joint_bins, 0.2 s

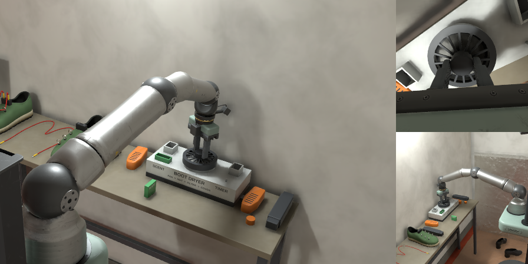R joints 7 69 12 45 -12 66 28, 752 -37 123, 0 0 -100, -45 -89 0, 38. Torso joints 566. Base. Camera -631 -595 975, 82 34 -46, 43 -90 10

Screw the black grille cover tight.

122 127 112 129 144 127 207 0 128 128 128 128
